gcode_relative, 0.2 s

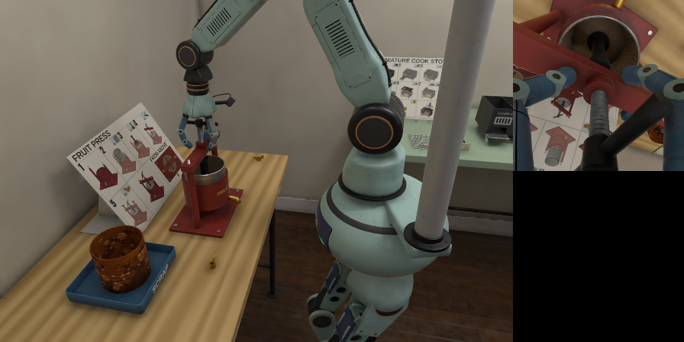R 430 -178 1047, 3 1 -100, 27 96 2, 54, tips 0 -34 146, 30 17 147, -31 18 147. Base. Camera 291 763 1506, -2 -86 -51, -100 3 -2

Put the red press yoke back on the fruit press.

G91 G1 X-0.1 Y0.2 Z12.3 A0.0 B0.0 C0.0 S54.3
M100 (thumb) 0.0 -0.8 1.2
